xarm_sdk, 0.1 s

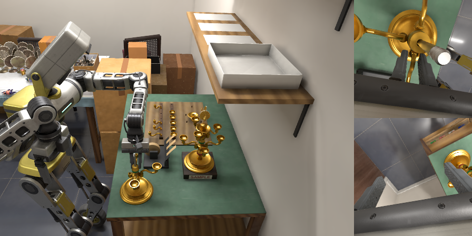R 280 -319 348, 0 0 -100, 0 100 0, 110. L 434 -63 130, 6 -25 -97, -96 -27 1, 22. Base. Camera 735 -818 966, -14 80 -58, 98 21 5
right.set_servo_cartesian([279.6, -319.4, 347.9, 180.0, 0.0, -180.0])
right.set_gripper_position(850)
left.set_servo_cartesian([434.1, -62.7, 130.1, 179.5, -14.8, -74.4])
left.set_gripper_position(170)
base.move(0.0, 0.0, 0.0)

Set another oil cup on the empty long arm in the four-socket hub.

left.set_servo_cartesian([433.4, -60.9, 137.1, 179.5, -14.8, -74.4])
